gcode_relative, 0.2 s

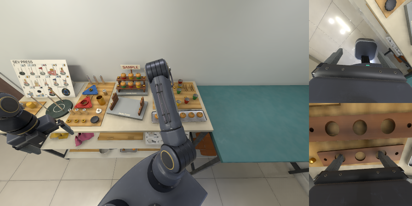R 497 -492 21, 0 1 -100, -79 61 1, 109. L 420 148 250, 0 0 -100, 0 -100 0, 110. Base. Head -41 50. Camera 31 -51 687, 48 -42 -77, -66 -75 0

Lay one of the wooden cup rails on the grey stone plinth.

T1 G91 G1 X-0.1 Y0.1 Z0.0 A-0.3 B-0.3 C0.0 S69.4
